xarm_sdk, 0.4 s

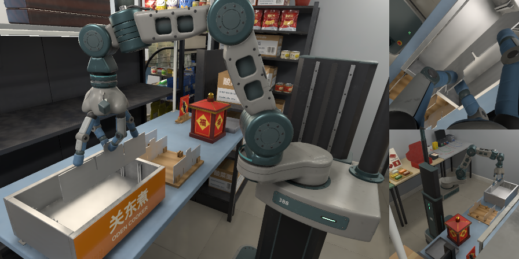R 401 -436 235, 0 0 -100, 11 -99 0, 0, tips 0 -5 156, 98 0 155, 0 9 156, -98 0 156. Base. Camera 762 57 521, -78 -50 -37, -55 83 5
arm.set_servo_cartesian([401.3, -436.3, 235.3, 179.9, 0.2, 6.5])
arm.set_gripper_position(0)
arm.move_thumb(0.0, -4.9, 156.0)
arm.move_index(97.7, 0.0, 155.2)
arm.move_middle(0.0, 9.1, 156.5)
arm.move_ring(-98.2, 0.0, 155.9)
base.move(0.0, 0.0, 0.0)

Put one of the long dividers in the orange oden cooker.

arm.set_servo_cartesian([433.8, -430.5, 231.3, 179.8, -0.1, 6.6])
arm.move_thumb(0.0, 21.2, 135.9)
arm.move_index(97.8, 0.0, 155.1)
arm.move_middle(0.0, -29.2, 123.0)
arm.move_ring(-97.8, 0.0, 156.1)
